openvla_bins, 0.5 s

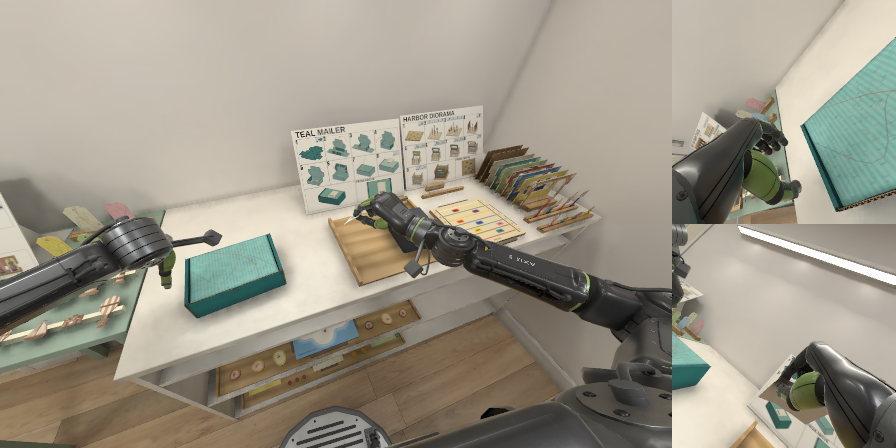R 58 -20 569, -60 9 80, -46 -85 -25, 0, tips 15 45 122, 17 54 125, 7 45 63, -10 43 56, -22 42 51. L -396 112 524, -29 77 57, 50 63 -59, 55, tips 15 -12 124, 21 -82 125, 4 -82 125, -13 -82 122, -28 -84 110. Base. Camera 1404, 0 -73 -69

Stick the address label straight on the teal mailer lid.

63 143 114 128 75 77 0 129 128 128 128 128 128 128 128 128 128 128 128 128 128 128 128 128 128 128 128 128 147 128 128 128 128 128 128 128 128 128 128 128 128 128 128 128 128 128 128
